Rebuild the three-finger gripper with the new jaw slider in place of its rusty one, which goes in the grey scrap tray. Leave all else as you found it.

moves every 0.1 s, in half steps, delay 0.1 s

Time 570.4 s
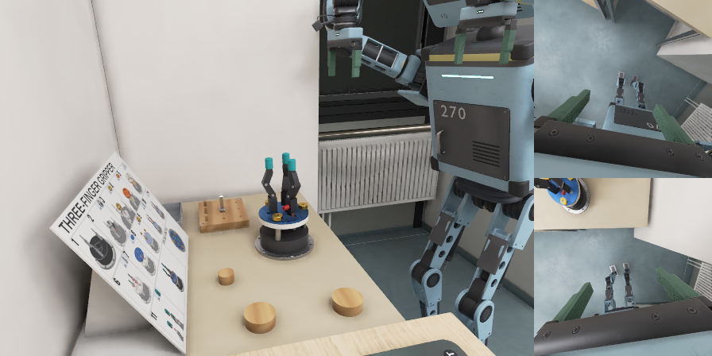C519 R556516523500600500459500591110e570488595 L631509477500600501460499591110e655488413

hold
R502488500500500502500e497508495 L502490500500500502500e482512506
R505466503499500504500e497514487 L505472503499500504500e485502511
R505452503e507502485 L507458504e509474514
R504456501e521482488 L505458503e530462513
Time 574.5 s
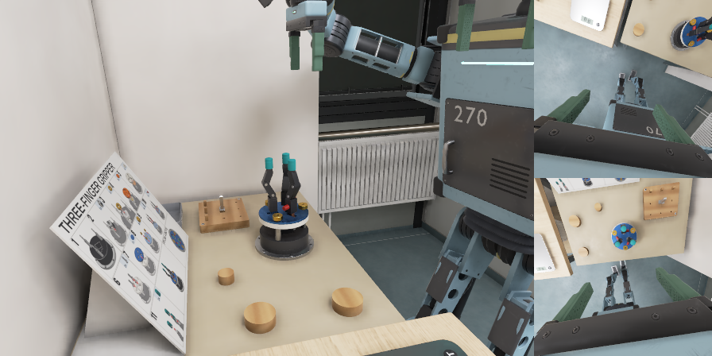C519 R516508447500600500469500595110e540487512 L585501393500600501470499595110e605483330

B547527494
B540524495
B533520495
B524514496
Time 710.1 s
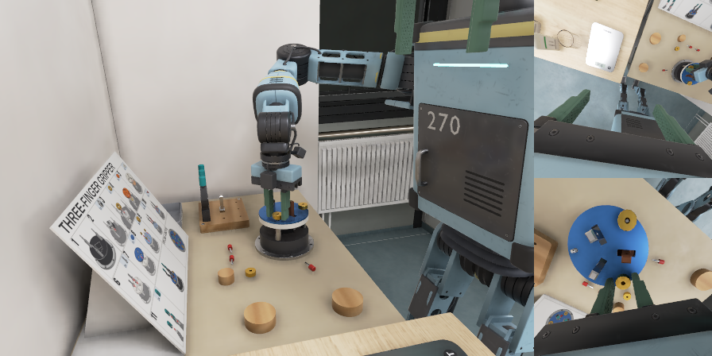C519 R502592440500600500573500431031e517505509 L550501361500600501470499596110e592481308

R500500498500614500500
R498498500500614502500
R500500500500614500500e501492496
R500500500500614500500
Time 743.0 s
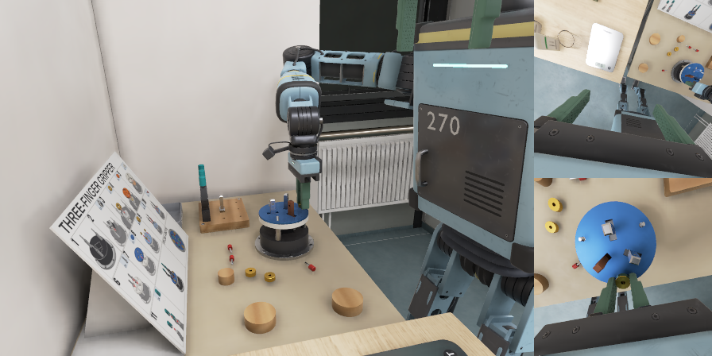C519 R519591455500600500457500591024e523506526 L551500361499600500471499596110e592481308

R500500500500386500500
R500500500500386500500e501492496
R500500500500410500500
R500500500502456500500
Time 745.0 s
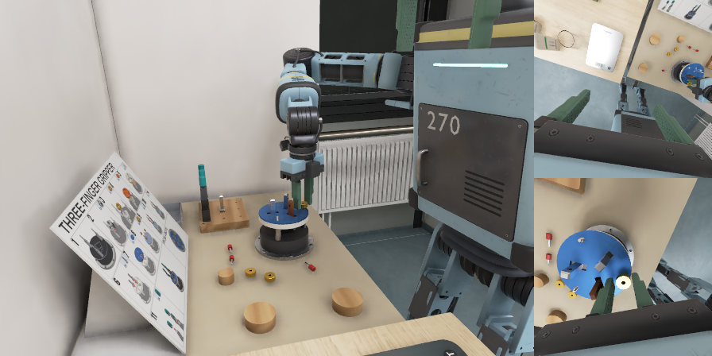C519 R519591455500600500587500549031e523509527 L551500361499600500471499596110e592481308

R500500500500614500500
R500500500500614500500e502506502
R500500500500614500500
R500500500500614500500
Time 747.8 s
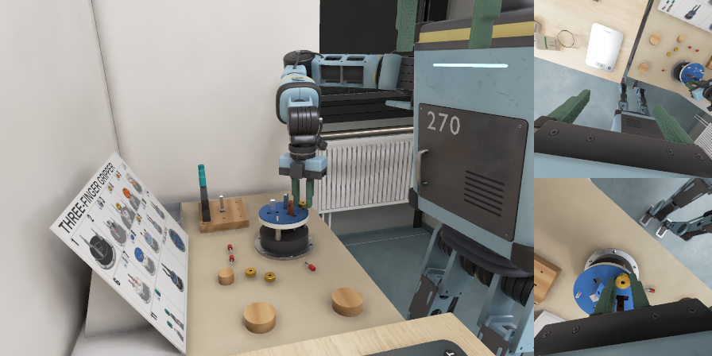C519 R519591455500600499597500475024e523510528 L551500361499600500470499596110e592481308

R500500502500386500500
R500500502500386500500
R500500502500386500500e499492496
R500500500500384502500
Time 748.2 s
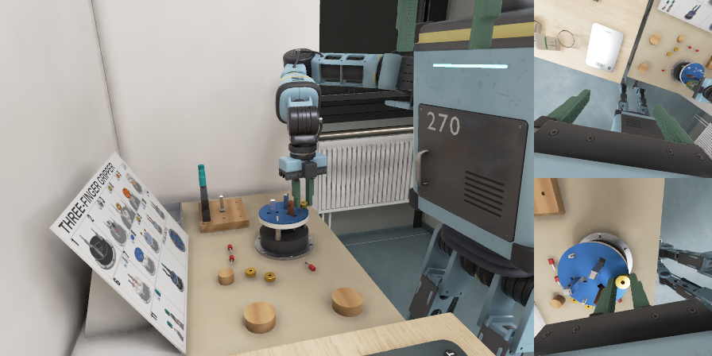C519 R519591455501600499588500547024e523509528 L551500361499600500470499596110e592481308

R500500500502384502500
R498500500500386502500e499492496
R498498500500386500500
R500498500502388500500
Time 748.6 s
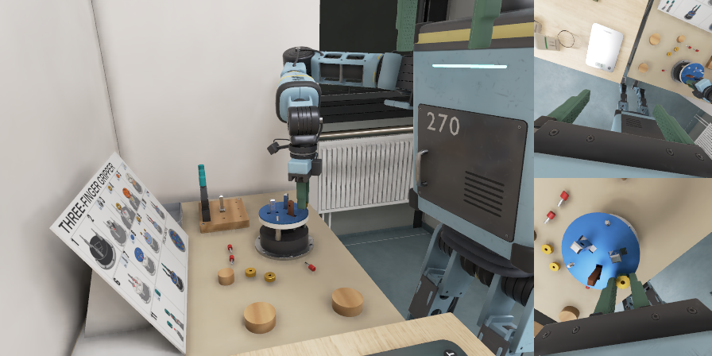C519 R519591455500600499511501599024e523507527 L551500361499600500471499596110e592481308

R500498500502386500500
R500498500500382500500e501490496
R500498500500380500500
R500496500500382502500
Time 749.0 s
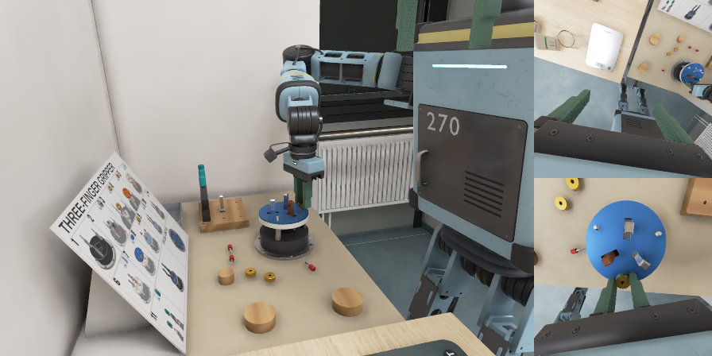C519 R519591455500600500431500573024e523505526 L551500361499600500471499596110e592481308

R500498500500392500500e498494498
R498498500500434500500
hold
hold
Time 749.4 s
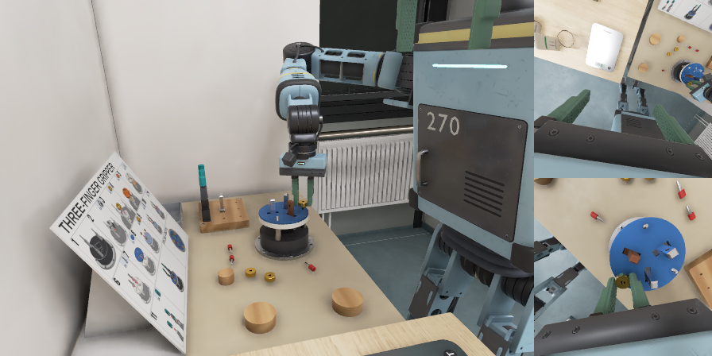C519 R519591455500600500402500519024e523505526 L551500361499600500470499596110e592481308

R500500500500500500500
hold
hold
R502488498500504500500
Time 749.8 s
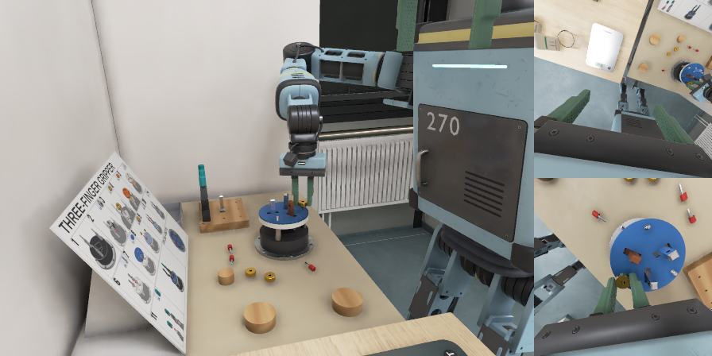C519 R519591455500600500402500519024e523505526 L551500361499600500471499596110e592481308

R507474497500512500500
R521468490500536500500
R537470484500560500500
R541476474500578500500e493484476
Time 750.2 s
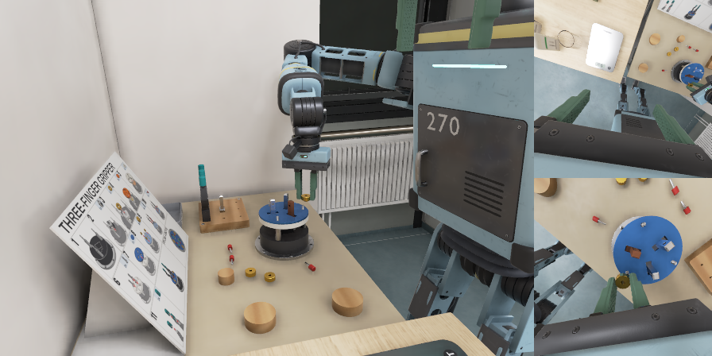C519 R523585453500600500410500543024e523502525 L551500361499600500471499596110e592481308

R537482465500590500500e490484465
R522488458500594500500e486490456
R509494451498594500500e484496451
R500498447498594500500e483500447
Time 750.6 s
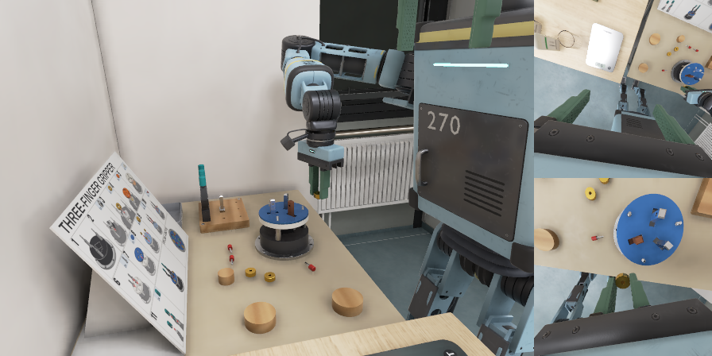C519 R529582444500600500458499591024e520500516 L551500361499600500471499596110e592481308

R491498442498594500500e484500443
R487502442498594500500e486502444
R484508445498594500500e490506446
R479512448498594500500e491508449
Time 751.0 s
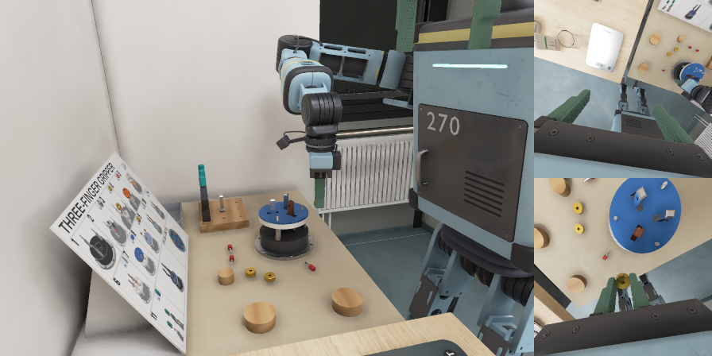C519 R526582432500600500526500597024e517500504 L551500361499600500470499596110e592481308

R478522452500596500500
R475530457500596500500
R472532463498594502500
R470540469498594502500
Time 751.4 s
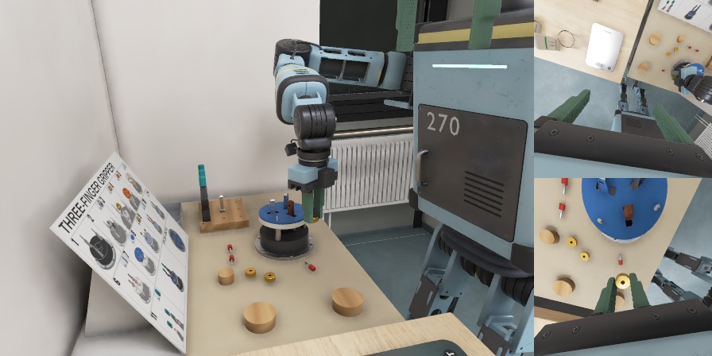C519 R521587423500600500578500563024e515503496 L551500361499600500470499596110e592481308

R469546472500594500500e498526465
R469548472500594500500e500526465
R469546472500594502500e499530467
R471548475500590502500e501534469
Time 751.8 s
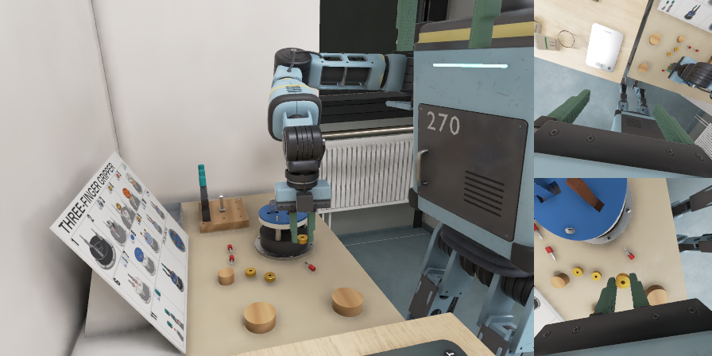C519 R514598416500600500599500488024e515511487 L551500361499600500471499596110e592481308

R473548475498584500500e501534469
R478550481498566500500
R486554489500544500500
R491544494500524502500
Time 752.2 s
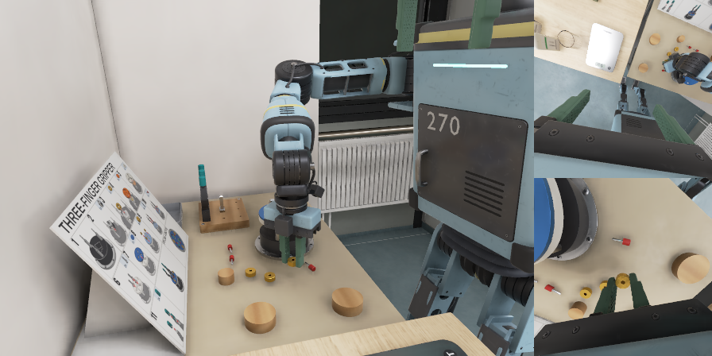C519 R509610412501600500582500442024e515519481 L551500361499600500470499596110e592481308

R495532497
R500522500500502500500
R500514500
R500510500
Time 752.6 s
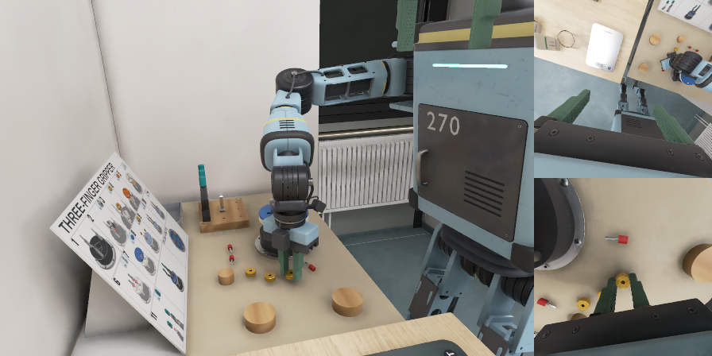C519 R509615412500600500579500439024e515522479 L551500361499600500471499596110e592481308

R500508500
R500506500
R500504500
R500504500
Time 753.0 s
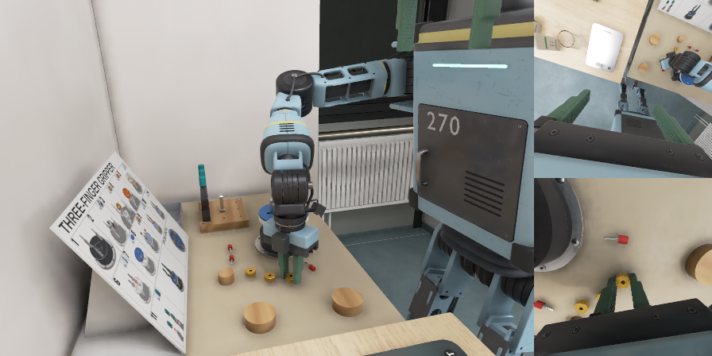C519 R509616412500600500579500439024e516523479 L551500361499600500471499596110e592481308

R500504500
hold
hold
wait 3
R500502500 L499508512500502500500e503490505
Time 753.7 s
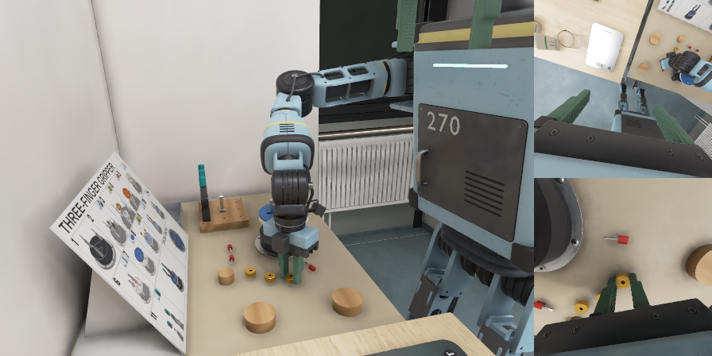C519 R509616412500600500579500439024e516523479 L551500361499600500471499596110e592481308

R498500500500500500515 L494522527500506500500e502482509
R498500500500500500511 L488544551500510500500e496474518
R500498500 L484566570500514500500e484474527
R498482502 L483576584500518500500e464484539
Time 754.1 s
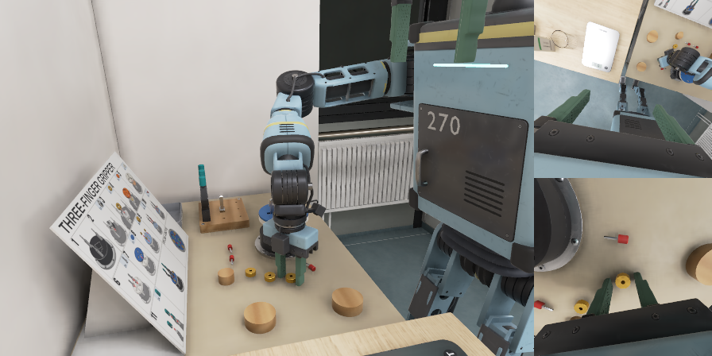C519 R509617411500600500579500439035e516523479 L549507369499600500476500597110e591476312

R495470505500504500500 L479582592500520500500e442504546
R483450512500516500500 L479586594500520500500e431518552
R468434523500528500500 L478588596502520500500e429526558
R449418535498540500500 L480584596502520500500e432528564
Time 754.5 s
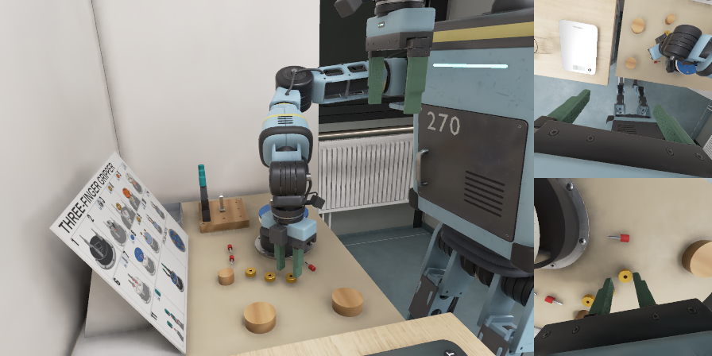C519 R506608413500600500574500433035e515517483 L545525388500600499490501600110e577479323

R438414547498552500500 L480584598502520500485e435532571
R436418555500558498500 L480588598502520500500e436538576
R435418559500558500540 L480586598502520500500
R441428571500560500540 L480588596502520500500
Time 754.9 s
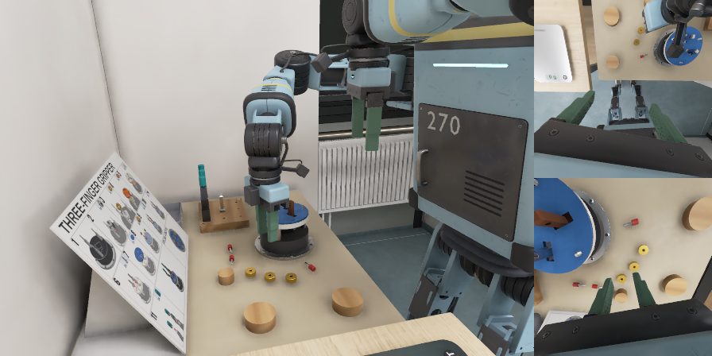C519 R493590424500600499543499410035e515507495 L540543409500600500505500600095e563486340

R448434583500562500540 L480586598502520500500
R464452596500560498540 L480584598500520500500
R476470603500556498528e519476578 L478584596500520500500
R488486596502548498500 L478582589502518500500
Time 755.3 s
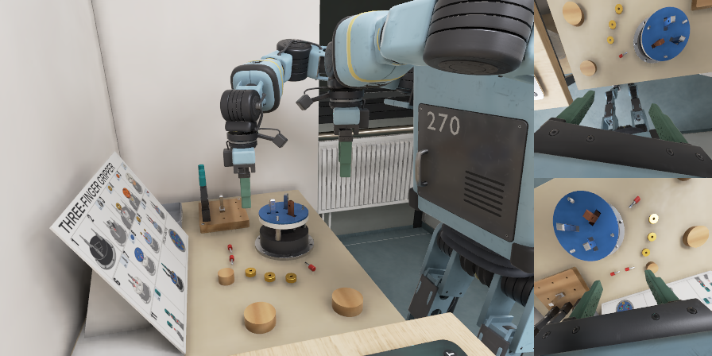C519 R483578440500600499504499400082e517502507 L536560427501600499518501598095e556495355

R496496579502540500500 L476576577502514500500
R512512554500528500500 L471564557502510500500
R524526530500518500500 L467552538502506502500
R522526511 L473534520
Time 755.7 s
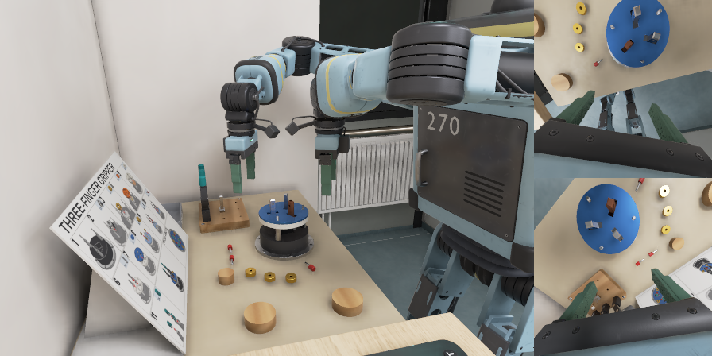C519 R484578458500600499472499404095e522501523 L530577444501600499530500596095e552508374

R516516500 L481520510
R509508498
L498504502
R500502500500502500500
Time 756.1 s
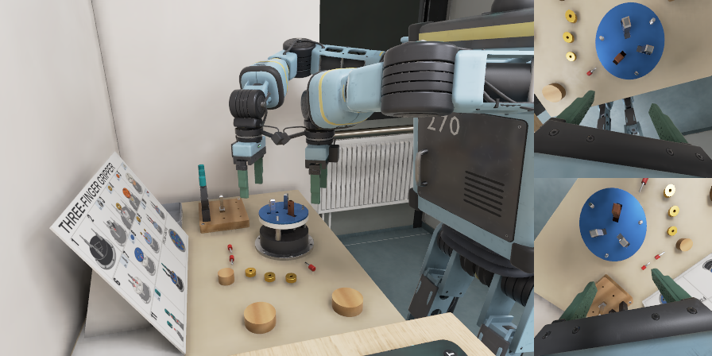C519 R487581458500600500470499405095e522502523 L526581446500600500530500595095e552510376

R500500500
hold
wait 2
L500502500
R498502500 L500506500
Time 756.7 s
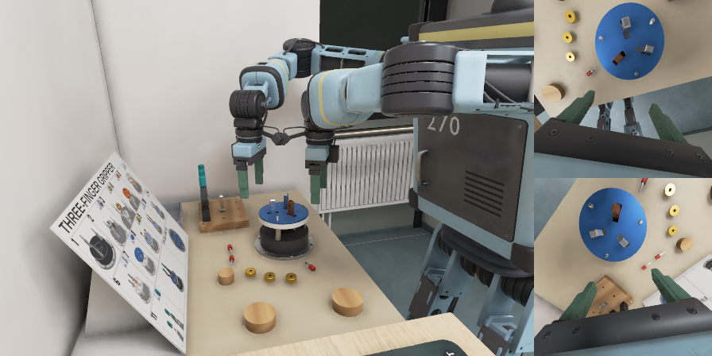C519 R487581458500600500469499405095e522502523 L526581446500600500530500595095e552510376

hold
hold
hold
hold
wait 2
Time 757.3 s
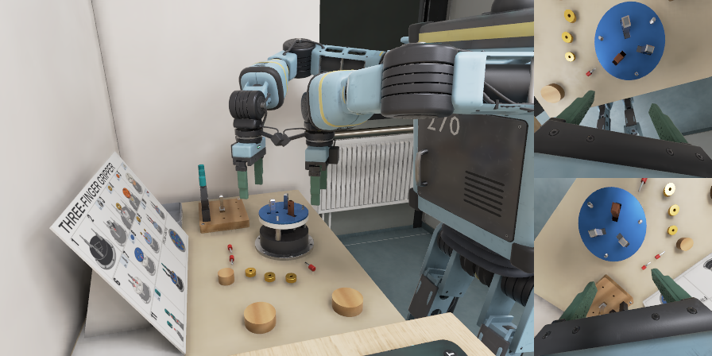C519 R486581458500600500469499405095e522502523 L526582446500600500530500595095e552511377

hold
Le499528494
Le500552490
L498500500e500560490
L498498500e503556495
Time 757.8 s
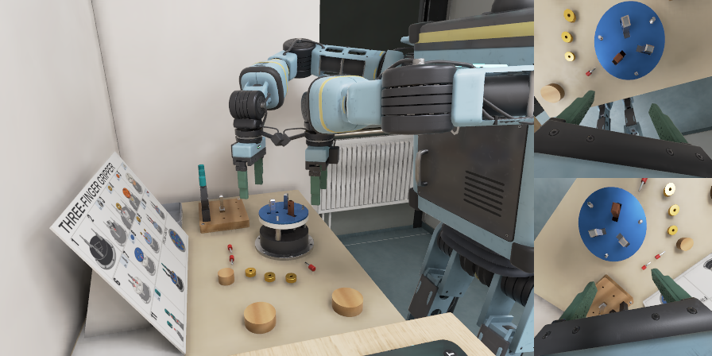C519 R486581458500600500469499405095e522502523 L526582446500600500530500595095e552519375

R500500500500500500460 L498500500500500500460e505556497
R500504500500500500460 L498502500500500500460e506542499
R502514498500500498460 L496512499500500500460
R505522497500498500461 L490520498500500500464
